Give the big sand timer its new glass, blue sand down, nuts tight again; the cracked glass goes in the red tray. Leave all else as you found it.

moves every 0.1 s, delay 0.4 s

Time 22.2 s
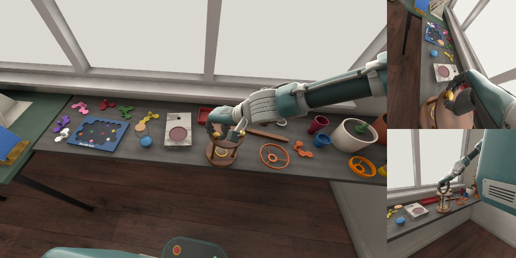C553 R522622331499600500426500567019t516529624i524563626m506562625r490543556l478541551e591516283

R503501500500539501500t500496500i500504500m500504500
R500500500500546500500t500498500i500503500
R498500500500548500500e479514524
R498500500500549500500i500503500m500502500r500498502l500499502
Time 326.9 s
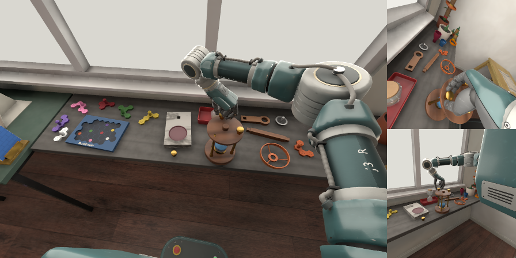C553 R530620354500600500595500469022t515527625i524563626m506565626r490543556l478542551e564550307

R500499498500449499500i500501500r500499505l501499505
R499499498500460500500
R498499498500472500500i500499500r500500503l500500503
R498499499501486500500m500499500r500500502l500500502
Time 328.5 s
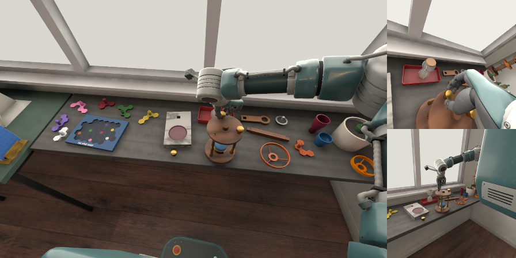C553 R530619354500600500578500562020t513528625i524564626m506563626r490540566l479539560e578542301

Rr500500497l501500497
R499500500i500496499r500500497
R499500500500501500500r500500497l500500498
R499500500500507500500r500500497l500500498
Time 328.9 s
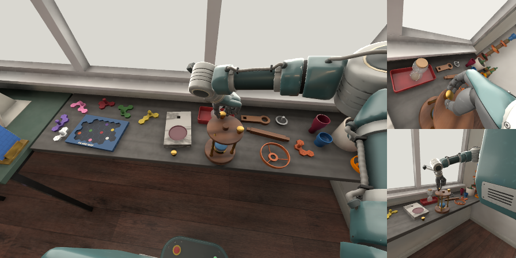C553 R530619354500600500589500545019t514529624i523564625m507563625r490540563l479539557e575543303

R499501500500513500500
R499501500500515500500r500501498l500501498
R499501500500516500500
R499501500500516500500
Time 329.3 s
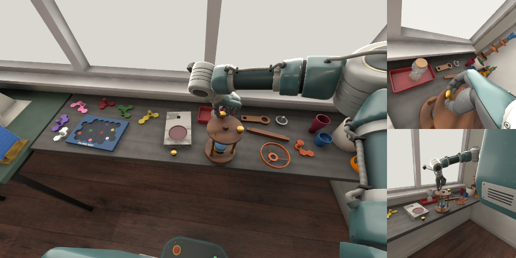C553 R530619354500600500590500543019t514529624i524563625m507563625r490540560l479539554e574544303

R499501500500515500500t504511497r499501499l500501499
R499500500500510500500
hold
Rr500501499l500501499
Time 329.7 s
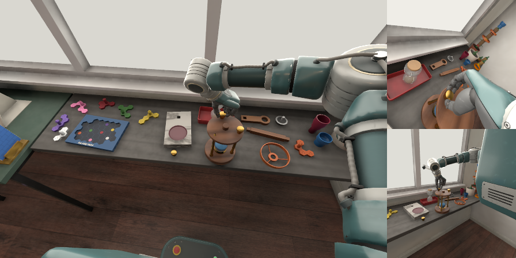C553 R530619354500600500598500522019t514529624i524563625m507563625r491541558l479540552e570547305

hold
R499501500500501500500
R499501500500506500500
R499500500500513500500
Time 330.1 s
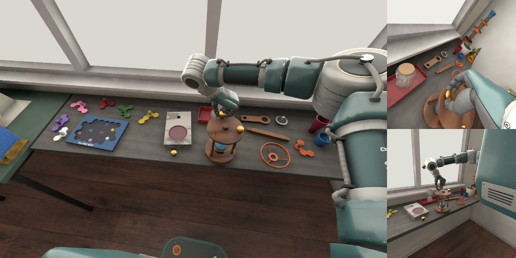C553 R530619354500600500599500510019t514529624i524563625m507563625r490542557l478541551e569548306

R499501500500516500500
R499501500500516500500
R499500500500516500500
R499501500500515500500t505511497i499496499r500501500
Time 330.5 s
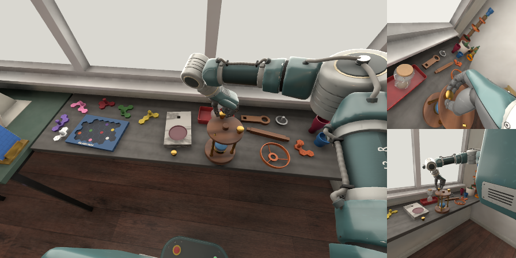C553 R530619354500600500600500501019t514529624i524563625m507563625r490542556l478542551e567549306

R499501500501510500500
hold
hold
R499501499500499500500t504509498i499497499m499496498e499496500
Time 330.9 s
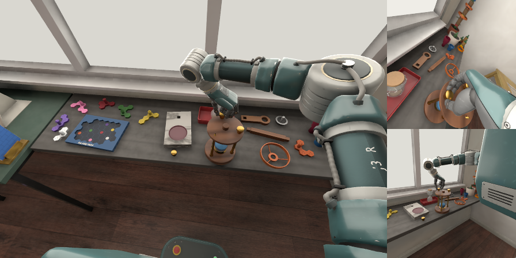C553 R530619354500600499597500477019t514529624i524563625m507563626r490542556l478542551e564551307

R499501499500498500500t501503500i500499500m500499500e498492500
R499500499500495500500t500499500i500501500m500501500e499492500
R499500499500492500500t500499500i500501500m500501500e502494499
R499500499500483500500t500498500i500502500m500502500
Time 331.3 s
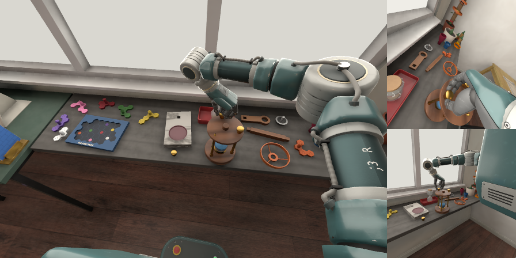C553 R530620354500600500597500474019t514529624i524564625m506563625r490543556l478542551e564551307

R499500499500472500500t500498500i500502500m500503500e513489495
R499499498501463499500t500496500i500504500m501504500
R499498498501459499500t500498500i500502500m500505500r500499501l500499501
R499498498500457499500i500502500m500503500r500500503e526487488
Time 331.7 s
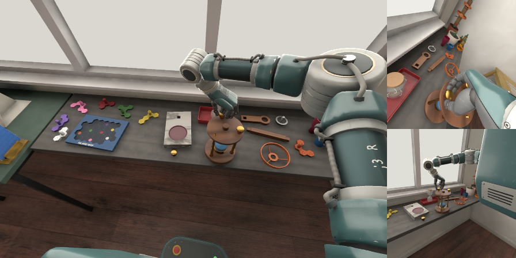C553 R530620353500600500599500489023t514527624i524566625m506564625r490543556l478542551e565548306

R499499499500458500500t501500500r500499504l501498505
R499499499500465500500r500497504l501499504
R499499499500475500500r500498506
R499499499500486499500l500500502
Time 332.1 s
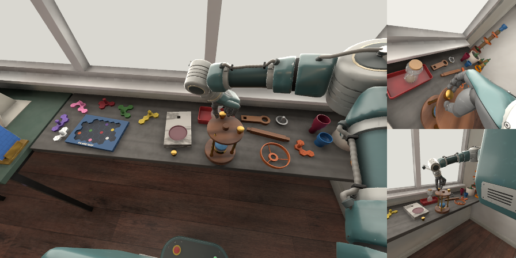C553 R530619353500600500592500539029t514525624i524568625m507569626r490542557l478541551e572543304

hold
Rr500500502l500500502
hold
R499500499501502501500t500502500i500497500m500497500l501499503
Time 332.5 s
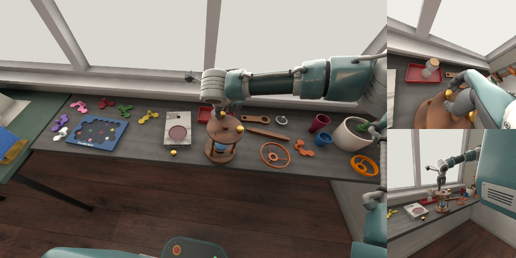C553 R530619353500600500563500578030t515525624i524569625m507570626r490540564l479540556e582540298

R499500500500508501500t500505500i500495500m500494500
R498499500500514500500i500495500l500500501
R498499500500517500500t500504500i500495500m500494500
R498500500500518500500t500504500i500499500m500499500
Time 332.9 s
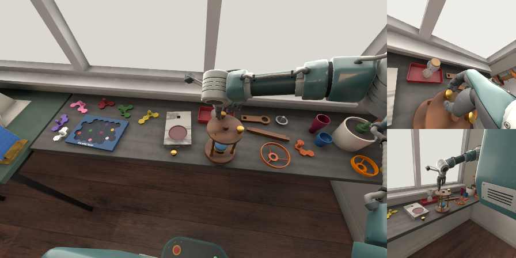C553 R530619353500600500564500577029t515525624i524569625m507569626r490540566l479539558e583540298

R498500500500518500500t501503499i499498499m500498498
R499501499500517500500t502508498i499497499m499496498r500501498l501500498
R499501499500517500500t503511497i499495498m499493497r500500497
R499501499500516500500t503509498i499496499m499494498r500500497l501500497
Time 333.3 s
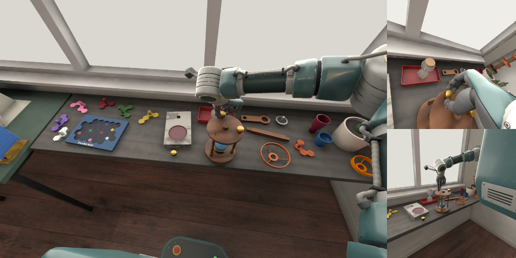C553 R530619354500600500580500560021t514529625i524564626m507564626r490540566l478539559e578542301

R499501499500510500500t503509498m500494498r500500497
Rt504508498r500500497l501500498
R499500499500499500500t504509498r500500497l500500498
Rr500500497l500500498
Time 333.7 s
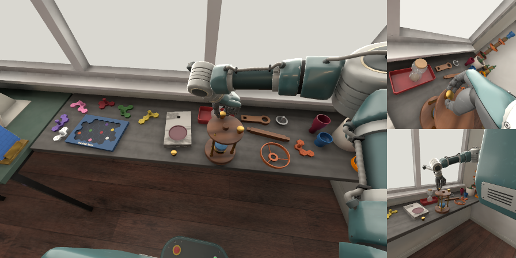C553 R530619354500600500591500541019t513530624i524564625m506564625r490540564l479539557e574544303

Rl500500498
Rr500501497l500501498
hold
R499500499500501500500t504510497i499496499l500501499
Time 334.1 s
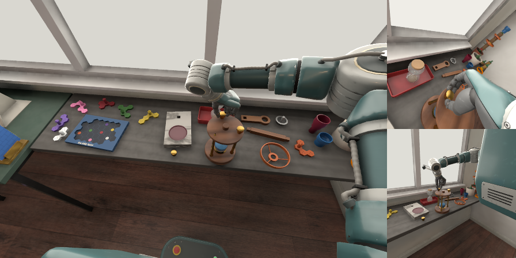C553 R530619354500600500593500536019t514530624i523564625m506564625r491540560l479539554e573545303

R499500499500504500500r499501499l500501499
R499500499500508499500
R499500499500512500500r499501499l500501499
R499501499500514500500
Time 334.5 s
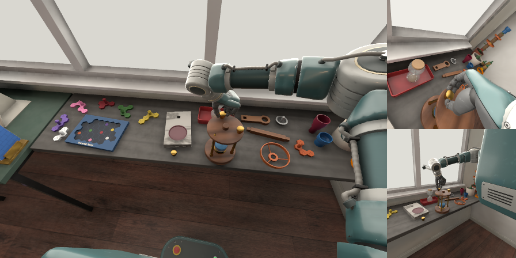C553 R530619354500600500593500536019t514530624i523564625m506564625r491541557l479540552e573545303

R499501499500514500500
R498501499499514500500
R499501499500514500500r500501500
R499501499500513500500
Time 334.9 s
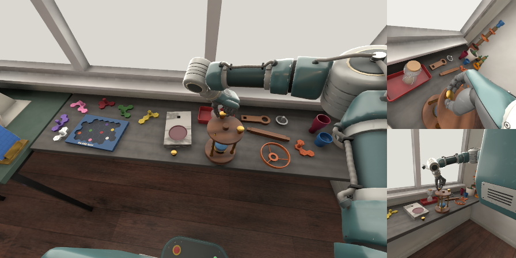C553 R530619354500600501598500521019t514530624i523563625m506564625r490542556l478542551e570547305

R499501499500509500500
R499501499500506500500
R499501499500504500500t507510498
R499501499500504500500
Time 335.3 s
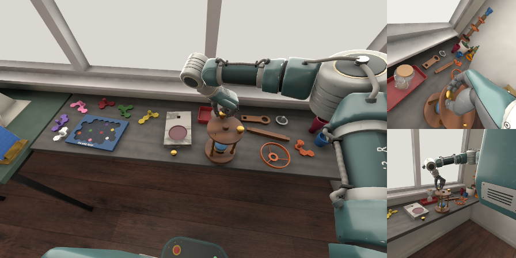C553 R530619354500600500600500501019t513530624i523563625m506564625r490542556l478542551e567549306

R499500499500504500500
R498500499500504500500
hold
R499499499500499500500
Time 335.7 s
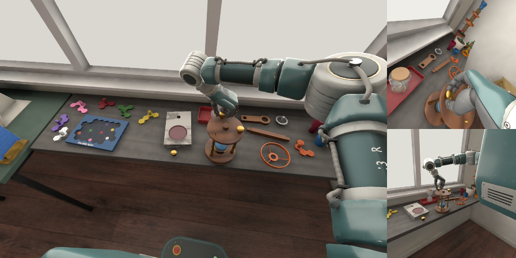C553 R530619354500600500600500494019t512530624i523563625m506564625r490542556l478542551e566550306

Rt508510498i499495499
hold
hold
hold
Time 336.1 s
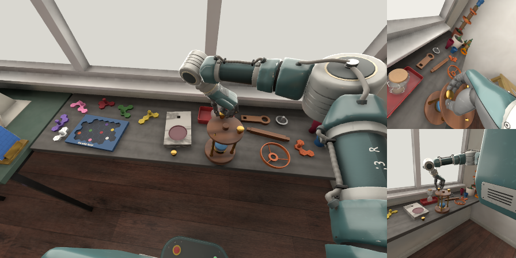C553 R530619354500600500600500491019t512530624i523564625m506564625r490542556l478542551e566550306

Rt506507499i499496499m500496499
Rt502502500i500499500m500499500
Rt500499500i500501500m500501500
Rt500499500i500502500m500501500
Rt500498500i500502500m500502500
Rt501498500i500503500m500503500
Rt501494500i500506500m500506500r500499502l500499501
Rt501495500i500505500r500499504l501498503
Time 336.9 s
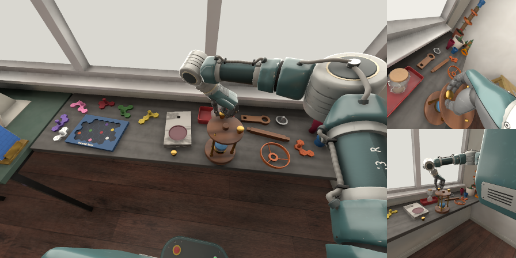C553 R530619354500600500600500492021t513529624i524565626m506565626r490542556l478542551e566550306

Rt501497500r500499503l501498505
Rt501499500r500499506l500499503
R499497499
R499489499r500499505l500500502e497487500
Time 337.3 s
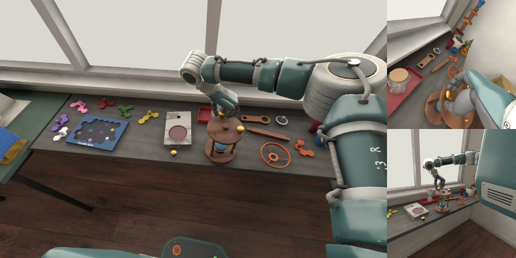C553 R530619354500600500600500492032t513524624i524571626m507571626r490542558l478541552e566550306

R498481498r500500502e496477499
R492478496r500500502e492475499
R484483494l501500502e487480500
R473496490500499500500e482493503
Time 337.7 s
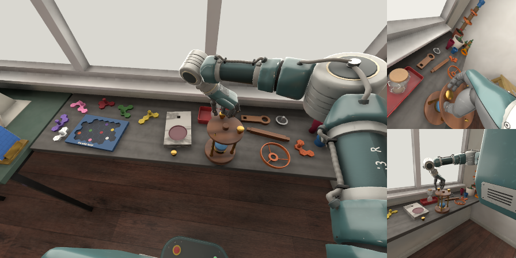C553 R530617354500600500600500492034t514523624i524572626m507572626r490540564l478539556e566548306

R463509486500498500500e475507507
R457519484500497500500l500500501e470514508
R456524484500496500500e469523508
R456526484500496500500e471537507
